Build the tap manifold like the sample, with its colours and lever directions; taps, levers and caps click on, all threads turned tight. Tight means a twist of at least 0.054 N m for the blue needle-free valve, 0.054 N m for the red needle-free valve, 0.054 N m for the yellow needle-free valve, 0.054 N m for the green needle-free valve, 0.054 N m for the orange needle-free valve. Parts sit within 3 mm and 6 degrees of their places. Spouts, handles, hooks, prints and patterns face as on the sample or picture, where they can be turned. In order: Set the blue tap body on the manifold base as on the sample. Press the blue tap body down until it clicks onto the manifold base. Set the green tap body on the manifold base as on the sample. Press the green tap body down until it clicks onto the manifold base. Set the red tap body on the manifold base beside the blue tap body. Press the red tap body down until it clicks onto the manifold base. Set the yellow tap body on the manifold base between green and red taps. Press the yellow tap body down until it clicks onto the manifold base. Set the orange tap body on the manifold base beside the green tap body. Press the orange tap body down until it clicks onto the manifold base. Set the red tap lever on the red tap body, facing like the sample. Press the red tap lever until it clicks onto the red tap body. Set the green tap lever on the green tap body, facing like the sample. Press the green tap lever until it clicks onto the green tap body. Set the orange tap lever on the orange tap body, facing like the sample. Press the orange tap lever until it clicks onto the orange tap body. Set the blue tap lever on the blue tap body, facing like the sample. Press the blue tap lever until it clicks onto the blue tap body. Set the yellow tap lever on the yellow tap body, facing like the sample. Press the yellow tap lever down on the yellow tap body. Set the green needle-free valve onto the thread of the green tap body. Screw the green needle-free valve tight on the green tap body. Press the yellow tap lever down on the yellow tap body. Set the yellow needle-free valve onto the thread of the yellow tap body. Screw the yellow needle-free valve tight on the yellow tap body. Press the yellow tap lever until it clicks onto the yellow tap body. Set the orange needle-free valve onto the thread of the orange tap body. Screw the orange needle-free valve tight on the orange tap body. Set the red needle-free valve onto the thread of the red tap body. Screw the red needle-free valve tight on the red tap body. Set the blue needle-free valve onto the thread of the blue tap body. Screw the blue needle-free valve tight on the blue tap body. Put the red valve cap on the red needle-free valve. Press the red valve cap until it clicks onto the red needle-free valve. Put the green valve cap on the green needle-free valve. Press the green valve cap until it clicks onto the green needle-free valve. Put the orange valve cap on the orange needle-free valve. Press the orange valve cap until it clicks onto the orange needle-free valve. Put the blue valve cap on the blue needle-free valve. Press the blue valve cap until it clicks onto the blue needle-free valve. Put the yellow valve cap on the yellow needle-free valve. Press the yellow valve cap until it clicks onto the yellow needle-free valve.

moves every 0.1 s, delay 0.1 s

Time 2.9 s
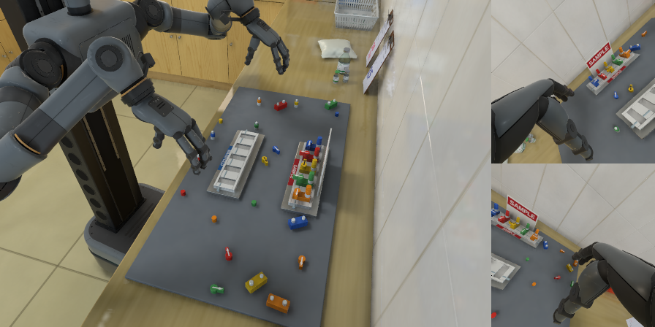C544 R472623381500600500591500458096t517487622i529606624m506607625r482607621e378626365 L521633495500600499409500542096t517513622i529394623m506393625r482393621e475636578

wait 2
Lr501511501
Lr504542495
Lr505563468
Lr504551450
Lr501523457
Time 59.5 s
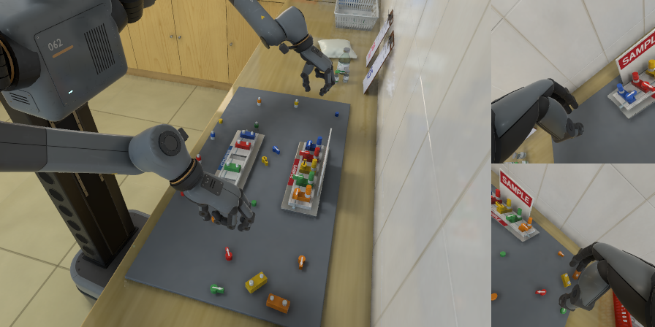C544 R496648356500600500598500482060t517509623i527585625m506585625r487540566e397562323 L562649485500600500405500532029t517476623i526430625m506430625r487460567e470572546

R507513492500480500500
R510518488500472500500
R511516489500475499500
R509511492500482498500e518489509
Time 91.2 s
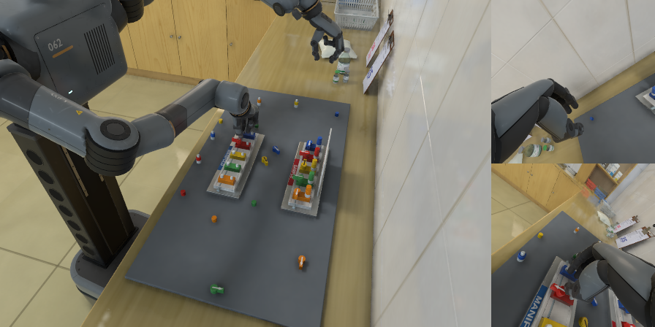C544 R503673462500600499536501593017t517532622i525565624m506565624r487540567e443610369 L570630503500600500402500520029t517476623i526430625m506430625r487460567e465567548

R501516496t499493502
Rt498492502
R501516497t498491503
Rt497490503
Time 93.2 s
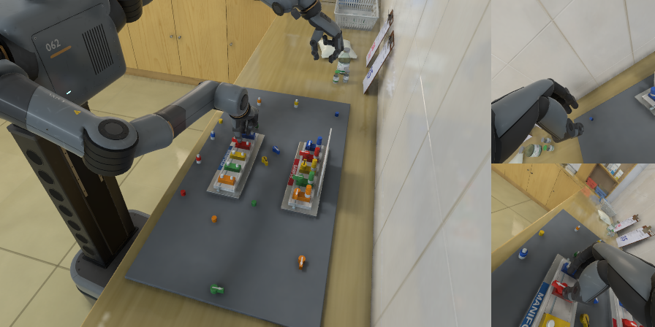C544 R503674461500600497537502593026t517523623i525566624m506566624r487540567e443610369 L569629503501600500402501520029t517476623i526430625m506430625r487460567e466567548

Rt501511499 L503503502
Rt501512499
R501512502t501508499i500504500m500504500
R501508502
R501504501502501500500
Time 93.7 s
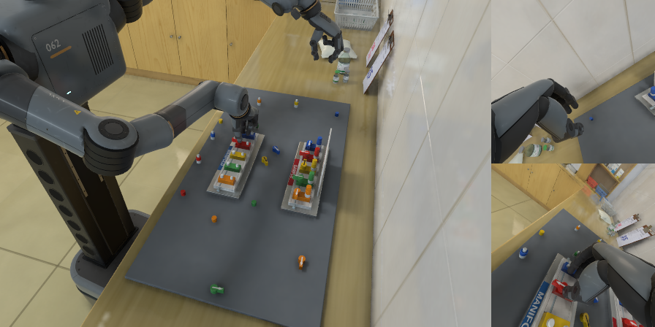C544 R503674461500600497537503593027t517524624i525567624m506568624r487540567e443610369 L569630503501600500402501520029t517476623i526430625m506430625r487460567e466567548

R501496497502505500500 L503502501
R499489491502512500500t500508499 L502500500
R497487479501524499500
R495491469500535499500t499497500
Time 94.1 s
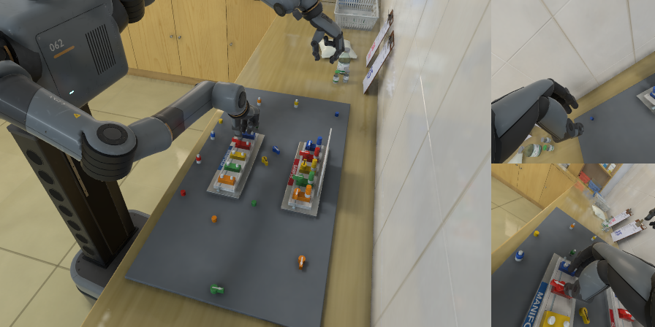C544 R503671459500600498549502587022t518531623i526569624m506570624r487540567e442610365 L571631504500600500402500520029t517476623i526430625m506430625r487460567e465567548

R494495463500541500500t499493501 L498499498
R494497462500543500500 L500500498
R495498463499544500500
R496499464499544500500t500498500
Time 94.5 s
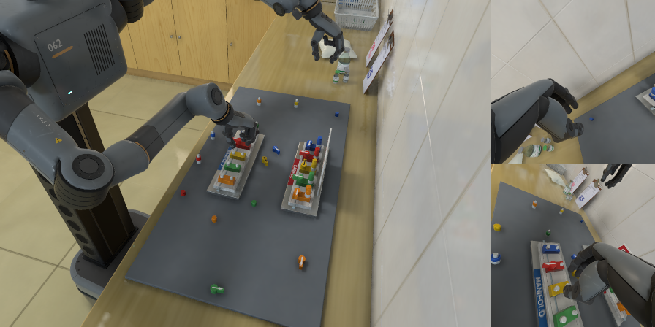C544 R501669443500600499590500543028t516525624i526569624m506570624r487540567e432618355 L570630503500600500402500520029t517476623i526430625m506430625r487460567e466567548

R496499464499543500500e487516500 L499501502
R495499462499544500500e491514504 L499500501
R495499462498544500500e493514508
R496500462498544500500e494515511
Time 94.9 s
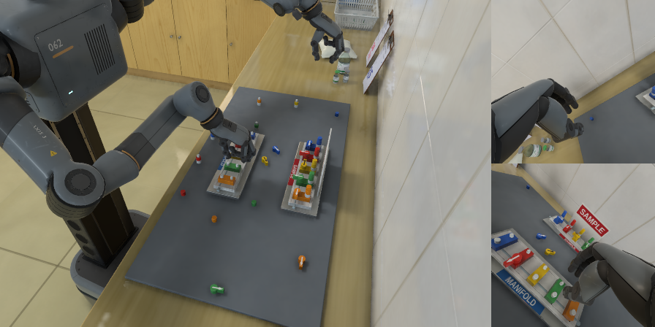C544 R499668427500600500598500480029t516524623i526569624m506570624r487540567e425626355 L570630503500600500402500520029t517476623i526430625m506430625r487460567e466567548

R496501462499544500500e496514514
R496501464499542500500e497513514
R496501472499533500500e499509513
R497501479499525501500
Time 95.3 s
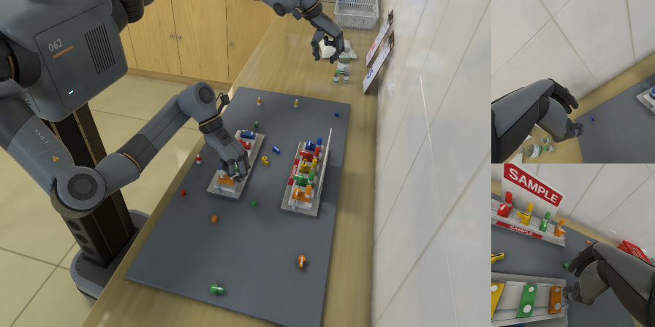C544 R498668411501600500567499426029t516524623i526569624m506570624r487540567e422632359 L570630503500600500402500520029t517476623i526430625m506430625r487460567e466567548

R497500483499521501500
R498500485499520500500e516478489
R498502478500527500500e533444471
R497501465500537501500e534433472
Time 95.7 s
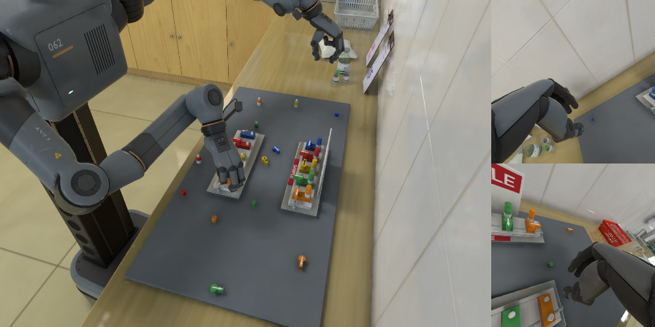C544 R497668404501600499540499408029t516524623i526569624m506570624r487540567e425631360 L570630503500600500402500520029t517476623i526430625m506430625r487460567e466567548

R495501459500540501500e521448482
R494502457500537500500e508467486
R494503454500527500500e498476482
R494504451500514501500e488485477
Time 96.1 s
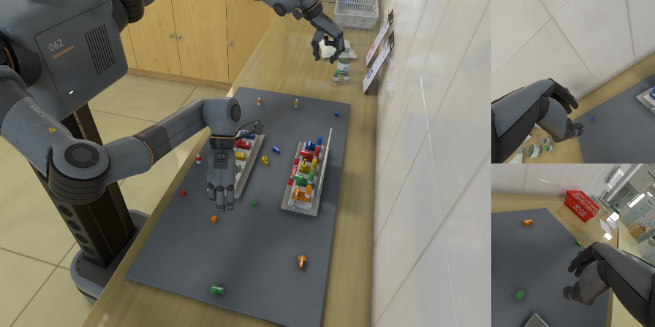C544 R495670387501600499487499401029t516524623i526569624m506570624r487540567e434609351 L570630503500600500402500520029t517476623i526430625m506430625r487460567e466567548

R493506448500506501500e481491474
R493508447e478493474
R494509448e476494476
R494510448e477494479
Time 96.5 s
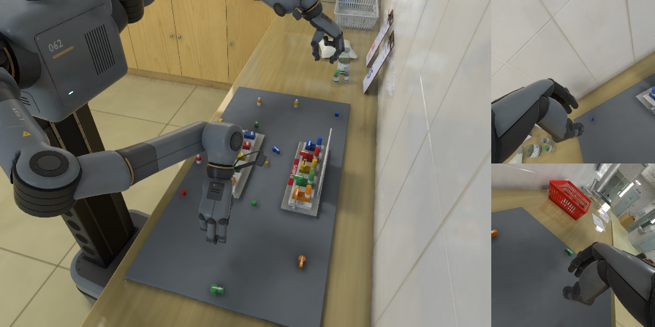C544 R493673364500600499478499402029t516524623i526569624m506570624r487540567e427604340 L570630503500600500402500520029t517476623i526430625m506430625r487460567e466567548

R493511450e478494482
R494510452e480495485
R495508463500500499500e485497489
R497506476e490498493
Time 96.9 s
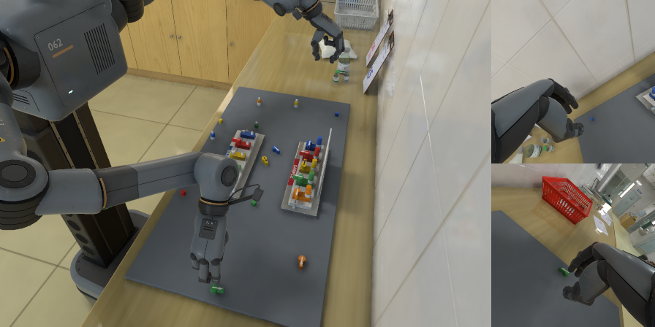C544 R490677343500600499478499402029t516524623i526569624m506570624r487540567e418602332 L570630503500600500402500520029t517476623i526430625m506430625r487460567e466566548

R498503488
hold
hold
hold
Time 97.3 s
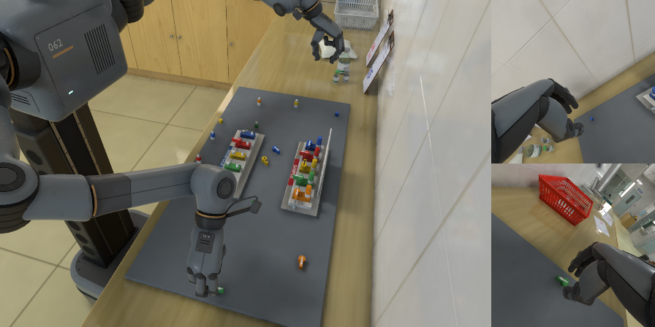C544 R490678339501600500478500402029t516524623i526569624m506570624r487540567e415601330 L570630503500600500402500520029t517476623i526430625m506430625r487460567e466567548

R500504499499499500500
R500508497
R499513498
R499515499t500503500i500498500m500498500
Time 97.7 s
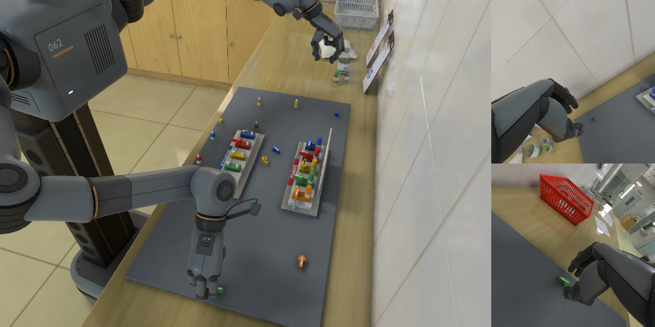C544 R490681338501600499479499402029t516524623i526569624m506570624r487540567e415602331 L570630503500600500402500520029t517476623i526430625m506430625r487460567e466567548

R500513499t500505500i500496500m500496500
R500508499i500496500m500496500
Rt500504500i500496500m500496500
R500501501t500504500i500496500m500496500
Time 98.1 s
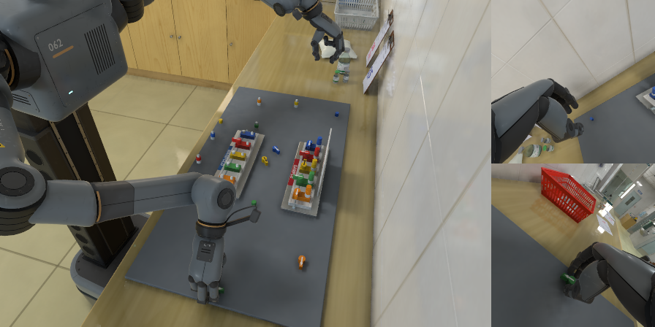C544 R490685338501600499479499402021t516528623i525566624m506566624r487540567e415605332 L570630503500600500402500520029t517476623i526430625m506430625r487460567e466567548

Rt500504500i500496500m500496500
Rt500504500i500496500m500496500
Rt500504500i500495500m500496500
R500499500t500504500i500495500m500496500
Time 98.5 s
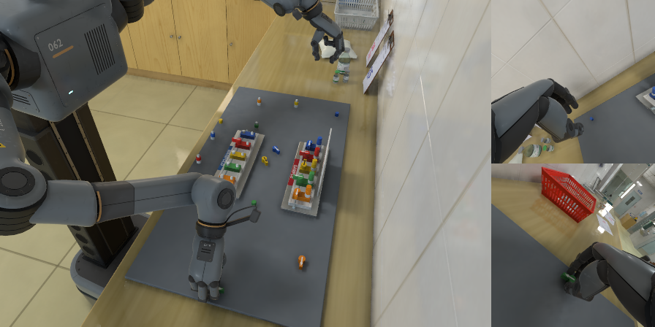C544 R490686338501600499479499402012t516533624i525561625m506561624r487540567e415605332 L570630503500600500402500520029t517476623i526430625m506430625r487460567e466567548

R500495500500499500500t501500500i500499500m500500501
R500491503500497500500t501504498i500499499m500499499r500500499
R500485512500489500500t501509497i500497498m500497498r500500497
R500481523500479501500t501511496i500495498m500496497e494485492
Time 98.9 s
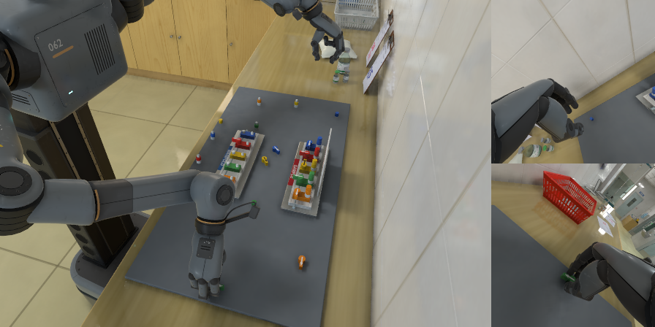C544 R490683339501600499483499401010t517533623i525560625m506560625r487540566e415604331 L570630503500600500402500520029t517476623i526430625m506430625r487460567e466567548

R501481535500467501500t501509497m500496498r500500497e495483492
R502483545500459500500r500500497e493484492
R502486549500455500500r500500497e493486493
R502488549501454500500r500500497e493487494
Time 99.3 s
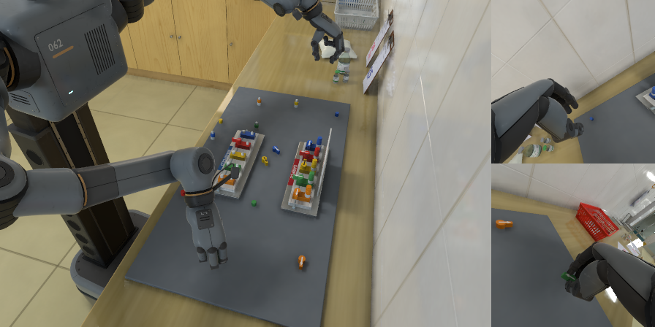C544 R490675355501600498534498406008t517535623i525560624m506560624r487540562e412598328 L570630503500600500402500520029t517476623i526430625m506430625r487460567e466567548

R501490549501454500500t500508498r500500497e494488495
R501491549501455500500e496488496
R502492549501455500500r500501498e499490498
R503493548501454500500e502491500
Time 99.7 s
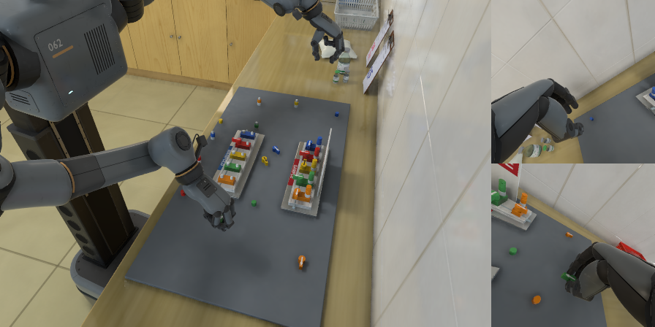C544 R490671377501600499586499449008t516535623i525560624m506560624r487540559e410592326 L570630503500600500402500520029t517476623i526430625m506430625r487460567e466567548

R502495549501454500500e506491502
R502496549501454500500r500501498e510491504
R503498549501455500500e517488508
R504500549501455500500e526484514
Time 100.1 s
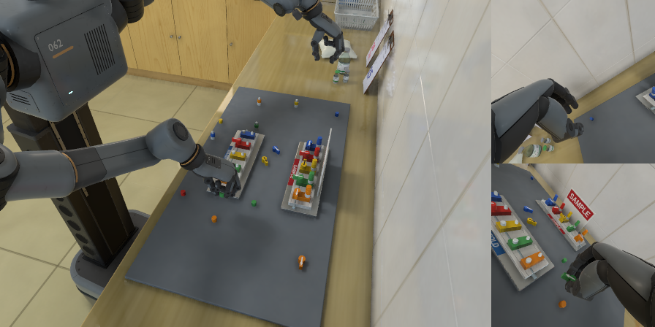C544 R491669398501600498599500515008t516535623i525559624m506560624r487542557e413588327 L570630503500600500402500520029t517476623i526430625m506430625r487460567e466567548

R504501549501454499500e532478520
R504501550502455500500e541468532
R504502549502456500500e548454547
R503503545501460499500
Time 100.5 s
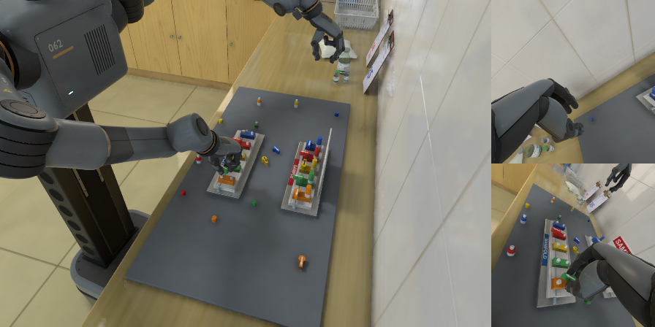C544 R491670419500600499567500575008t516535623i525559624m506560624r486542556e427578336 L570630503500600500402500520029t517476623i526430625m506430625r487460567e466567548

R504502532501472499500
R504501518500484499500
R502500507500493500500
R500500501
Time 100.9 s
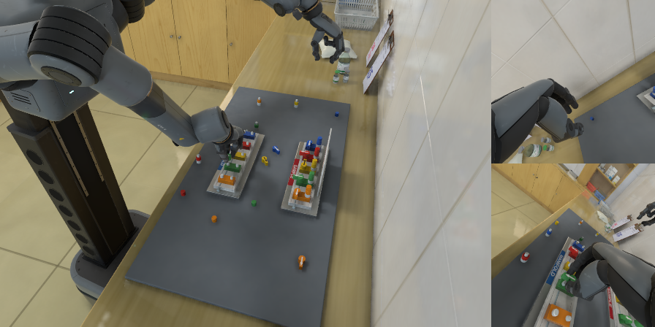C544 R492672432501600499534500594008t516535623i525559624m506560624r486542556e443559363 L570631504500600500402500520029t517476623i526430625m506430625r487460567e466567548

hold
hold
R500502500501501500500
R499505500501502501500
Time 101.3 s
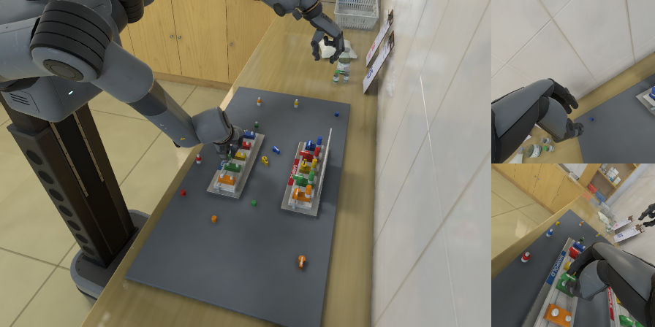C544 R492672431501600500534500594008t516535623i525559624m506560624r486542556e444558365 L570630503500600500402500520029t517476623i526430625m506430625r487460567e466567548

R499508499501502501500
R499508499
R499507499
R500506500
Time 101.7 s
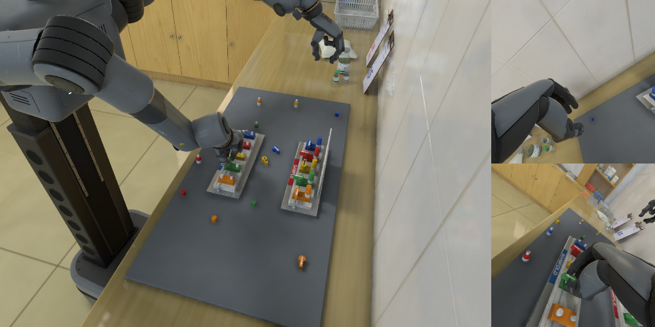C544 R492675431500600501536499593008t516535623i525559624m506560624r486542556e444562363 L570630503500600500402500520029t517476623i526430625m506430625r487460567e466567548

R500506500
R500504500
R500502500
hold
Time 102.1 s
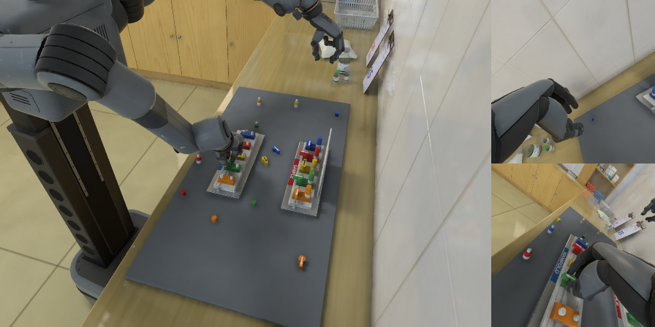C544 R492677431500600501536499593008t516535623i525559624m506560624r486542556e444564362 L570630503500600500402500520029t517476623i526430625m506430625r487460567e466567548

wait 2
Rt501504499i500498499m500498499
Rt500501500i500500501m500499500
Rt500499500i500501500m500501500
Rt500498500i500502500m500502500
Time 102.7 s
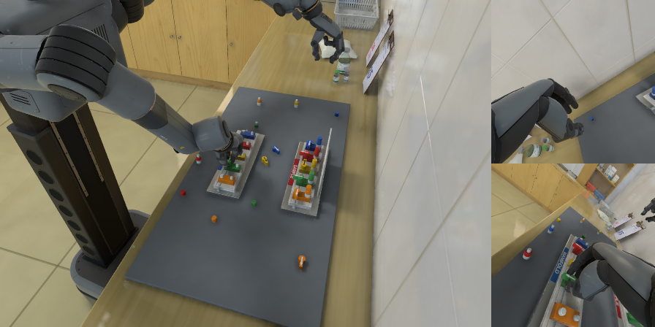C544 R492677431500600501536499593010t516534623i525560625m506560624r486542556e444565362 L570630503500600500402500520029t517476623i526430625m506430625r487460567e466567548

Rt500498500m500503500
Rt500497500i500503500m500503500
Rt500495500i500505500m500505500r500499504
Rr500499505
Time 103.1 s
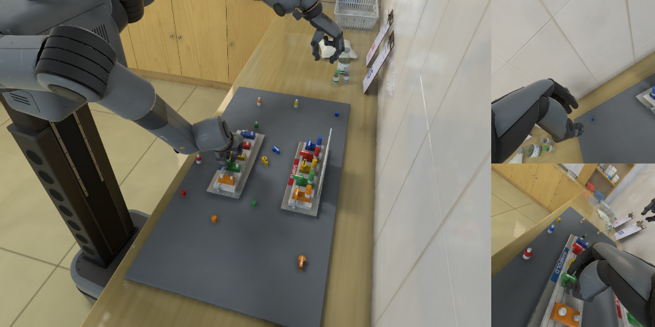C544 R492677431500600501536499593016t516531623i525563624m506564624r487542556e444565362 L570630503500600500402500520029t517476623i526430625m506430625r487460567e466567548

Rt501496500i500503500r500499505
Ri500502500r500499506
Rr500499505
Rr500500504
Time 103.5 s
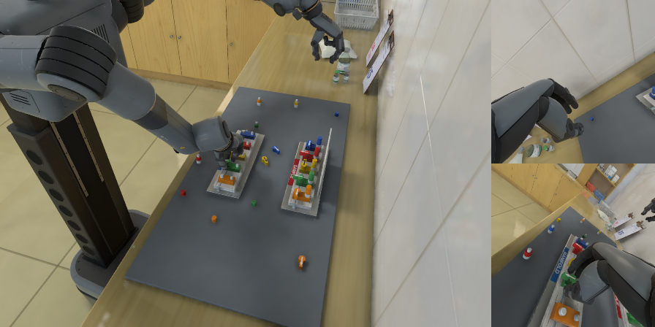C544 R492677431500600501536499593024t517526623i525567624m506567624r487540564e444565362 L570630503500600500402500520029t517476623i526430625m506430625r487460567e466567548

Rr500500502
hold
hold
R500495500
R500490501t500502500i500498500m500498500
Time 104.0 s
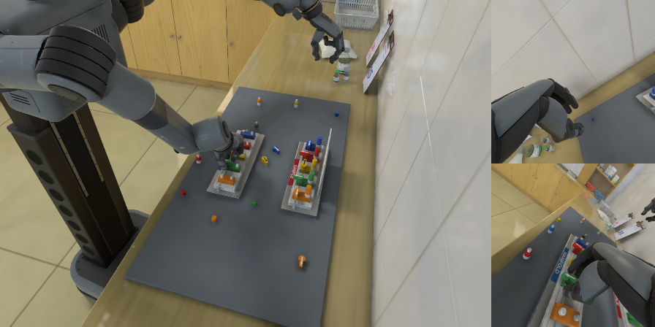C544 R492677431500600501536499593024t517526623i525568624m506567624r487540567e444565362 L570630503500600500402500520029t517476623i526430625m506430625r487460567e466567548

R502488503t500503500i500499500m500499500
R504490507499501500500t500501500i500499500
R507495511498501500500t500502500i500499500
R508500512498500500500t500505499i500497499m500498499r500500498
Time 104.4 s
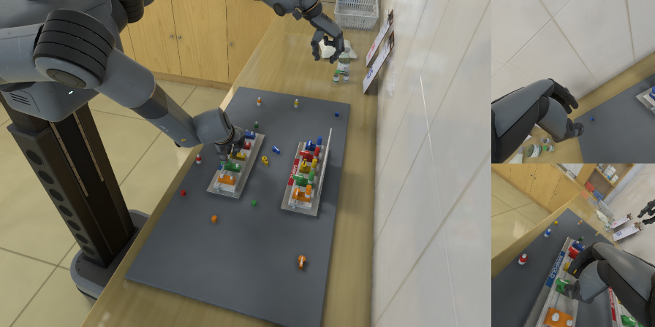C544 R493673433500600500537500593021t517528623i525566624m506566624r487540567e444560364 L570630503500600500402500520029t517476623i526430625m506430625r487460567e466567548

R506504508t500501500i500499500m500500501r500500501
R503508503t500503500i500498500m500498500r500500499
R502510499t500497501i500501501m500500501r500500501
R501512497
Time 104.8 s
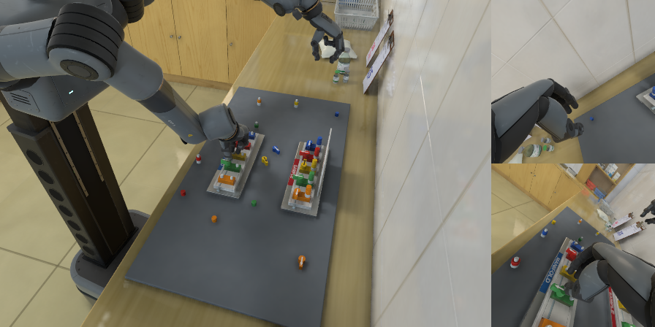C544 R495674436500600499537501593017t518531623i525564624m506565624r487540566e446560370 L570630503500600500402500520029t517476623i526430625m506430625r487460567e466567548

R502514497t499495501m500501500
R502516497
R502517497t498493502
Rt497493502
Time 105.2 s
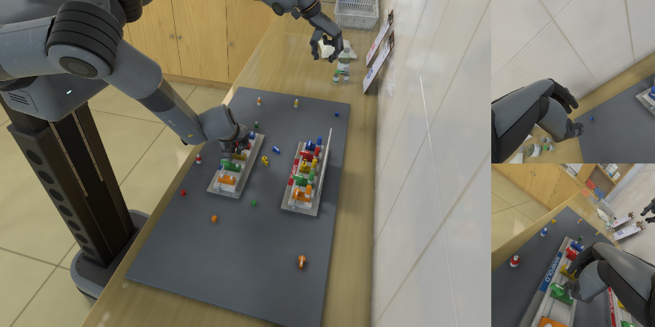C544 R496674436500600498537501593018t519531622i525565625m506565624r487540567e447560371 L569630503501600500402501520029t517476623i526430625m506430625r487460567e466567548

Rt496493502
Rt495493502
R501515498t495488502i500504500m500504500
R500512498t494486502
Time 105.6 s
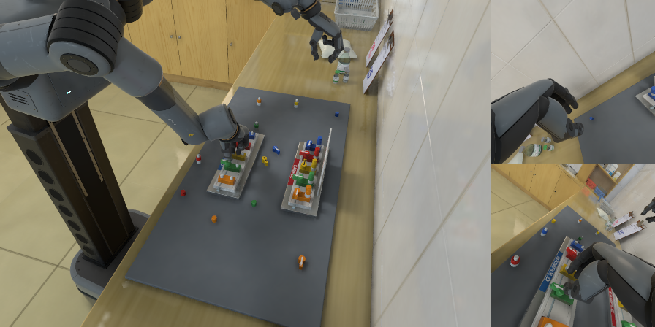C544 R495674436500600498537502593018t519531622i525565625m506566624r487540567e447560372 L569630503501600500402501520029t517476623i526430625m506430625r487460567e466567548

R500507497t494485502
R503498492501503500500t495485502
R508490483501506499500t496484502i500501500
R515486471501512499500t499493501
